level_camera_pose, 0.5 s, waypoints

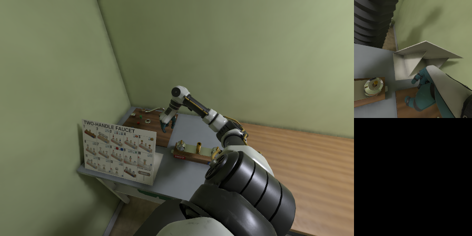R -50 519 474, 0 100 0, -78 0 -63, 23, tips 15 21 125, 15 73 125, 6 44 74, -10 40 66, -21 39 60. Base. Head -48 42. Camera 689, 0 67 74, 100 0 0
R487630369500600500422500437023t500500500i500500500m500500500r500500500l500500500 B500500500 E500500

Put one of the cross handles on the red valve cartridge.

R481630372500600500411500454023 E501500
